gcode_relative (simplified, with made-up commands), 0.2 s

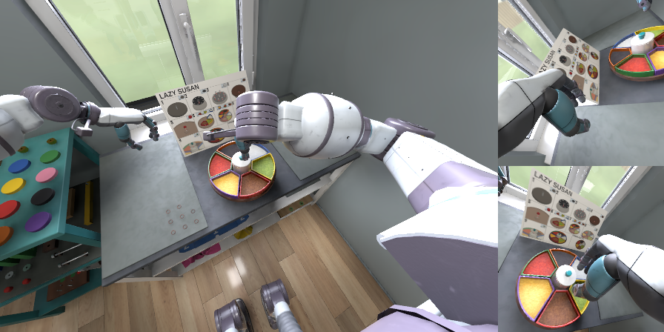R 541 -144 235, -1 0 -100, 95 -30 -1, 37, tips 21 29 153, 30 86 155, 6 87 154. L 748 184 197, 0 0 -100, -53 85 0, 42, tips 22 -27 153, 34 -89 155, 9 -90 155. Base. Head -22 56. Camera 202 -26 673, 51 -20 -83, -37 -93 0

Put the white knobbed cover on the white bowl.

M2
